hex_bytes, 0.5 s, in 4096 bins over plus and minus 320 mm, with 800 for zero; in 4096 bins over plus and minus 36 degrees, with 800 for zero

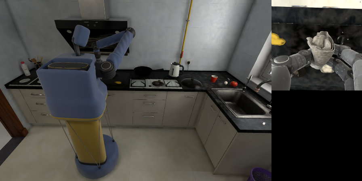R -458 735 1658, 1 99 16, -100 1 5, 16, tips 0 -10 176, 15 33 178, -15 26 179. Base. Camera 1754, 1 53 85, 100 -1 0

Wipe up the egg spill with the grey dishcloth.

7FE7FC801800800800FD38008008008008008008008008007A08A388D
